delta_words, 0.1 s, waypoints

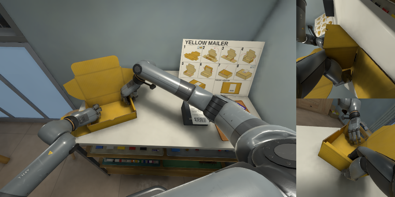R -98 566 451, -1 100 0, -94 0 -35, 3, tips 16 36 123, 24 56 124, 6 56 124, -13 57 121. L -296 569 378, -29 60 74, -93 2 -37, 29, tips 17 -24 123, 26 -70 125, 6 -70 125, -15 -70 121. Base. Head -17 50. Camera 591, 0 77 64, 100 0 0

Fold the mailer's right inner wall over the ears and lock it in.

R left 1 down 1 away 1 tipaway 0 close 3t504529487i499483492m500490495r500495498 L down 6 tipaway 1 open 2t500499500i501495501m500500500r500500500 B500500500 E505499
